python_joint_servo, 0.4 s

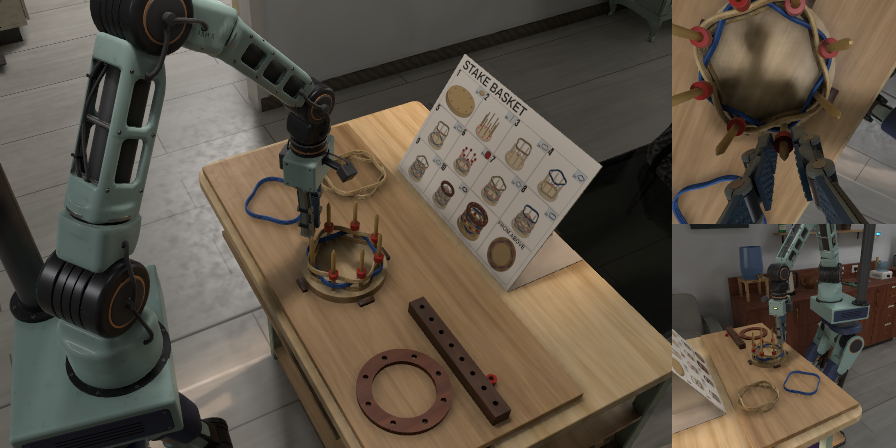R joints -48 26 -16 114 11 41 63, 387 251 958, -1 0 -100, -61 -80 0, 18. Torso joints 397. Base. Camera 164 -657 1874, 21 68 -70, 96 -29 0
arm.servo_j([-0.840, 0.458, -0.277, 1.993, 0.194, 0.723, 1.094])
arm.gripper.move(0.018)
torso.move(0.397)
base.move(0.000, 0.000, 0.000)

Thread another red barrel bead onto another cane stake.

arm.servo_j([-0.815, 0.520, -0.249, 2.009, 0.226, 0.639, 1.065])
arm.gripper.move(0.000)
